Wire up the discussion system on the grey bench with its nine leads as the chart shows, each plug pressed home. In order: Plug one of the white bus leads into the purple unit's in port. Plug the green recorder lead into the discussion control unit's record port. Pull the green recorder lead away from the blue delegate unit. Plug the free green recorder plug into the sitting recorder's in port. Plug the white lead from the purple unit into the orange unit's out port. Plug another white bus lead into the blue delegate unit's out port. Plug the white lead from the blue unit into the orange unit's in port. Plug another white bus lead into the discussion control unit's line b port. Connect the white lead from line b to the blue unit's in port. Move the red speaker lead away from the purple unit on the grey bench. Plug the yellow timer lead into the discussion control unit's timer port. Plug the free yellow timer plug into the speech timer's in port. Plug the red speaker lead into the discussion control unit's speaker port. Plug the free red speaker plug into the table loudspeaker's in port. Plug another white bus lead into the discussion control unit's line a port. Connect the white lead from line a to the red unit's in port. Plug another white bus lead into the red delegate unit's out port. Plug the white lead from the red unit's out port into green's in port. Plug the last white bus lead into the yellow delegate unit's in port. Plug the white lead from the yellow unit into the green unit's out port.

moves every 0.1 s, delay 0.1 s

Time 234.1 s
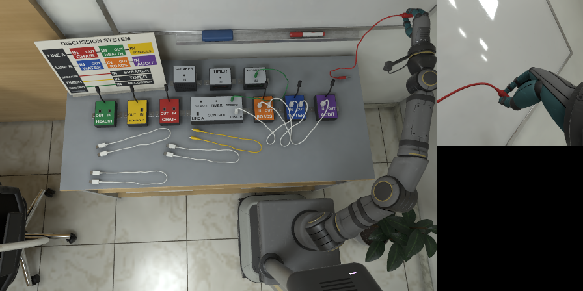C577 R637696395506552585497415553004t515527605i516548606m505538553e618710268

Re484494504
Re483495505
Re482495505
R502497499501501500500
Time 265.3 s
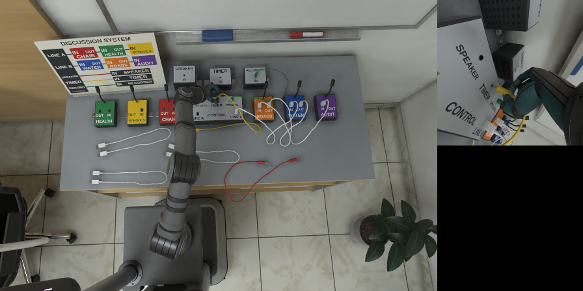C577 R503801372571568481510517598002t515528590i516547591m506538552e475726287

R502503501
R503502501
R502502501
hold
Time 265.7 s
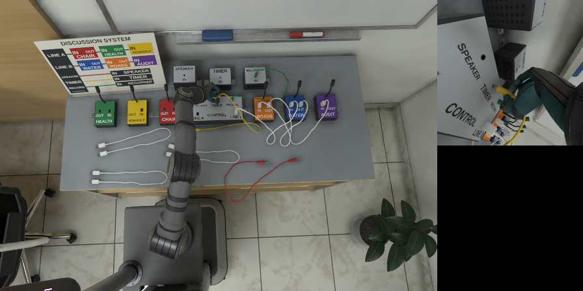C577 R503802373572567481510517598002t515528590i516547591m506538552e475726287

R500501500500500499500
R498501499502500495500
R496501498505500490500
R495501497507500487500t500508497i501493497m500500501
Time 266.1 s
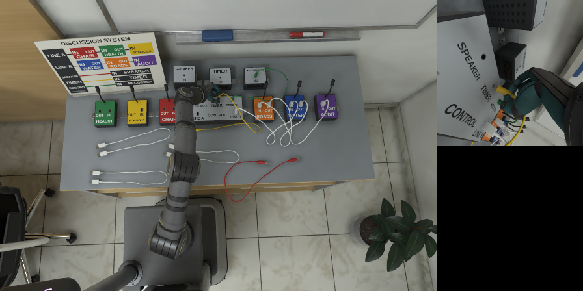C577 R503802373573566481510517598002t515528590i516547591m506538552e475727288

R494502497508500485500t501509496i502492496
R494502497508500485500t502511495i502490495
R494503497507500486500t502512493i502488493
R496503497505500490500t502513493i501486492
